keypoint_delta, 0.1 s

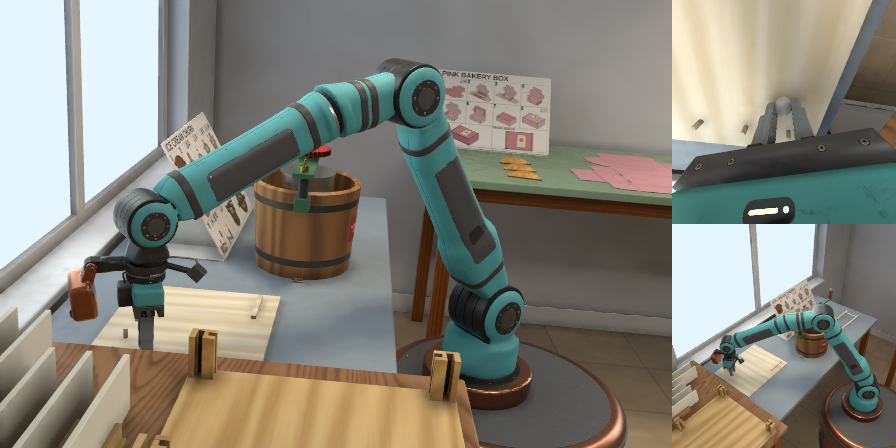R -275 616 1148, 0 100 0, 33 0 -94, 21. Base. Camera 645, 2 31 95, 100 -8 0

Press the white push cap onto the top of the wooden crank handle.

R505460514508501480493501519 B500500500
